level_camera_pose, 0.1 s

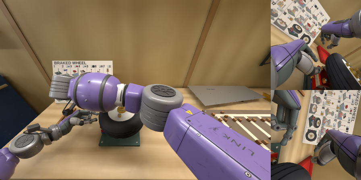R -163 308 386, 66 64 40, -63 18 75, 8, tips 15 31 124, 15 63 125, 7 43 74, -10 41 66. L -196 356 289, 97 17 18, 19 -6 -98, 9, tips 15 -29 124, 15 -64 125, 6 -43 74, -10 -40 66. Base. Head 0 34. Camera 1271, 0 56 83, 100 0 0
R459577346566564540437518575008t500500500i500500500m500500500r500500500 L451589322597517518519494402009t500500500i500500500m500500500r500500500 B500500500 E500500

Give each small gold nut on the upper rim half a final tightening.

Rr500500499 L450589322597517518519494402009m500500499
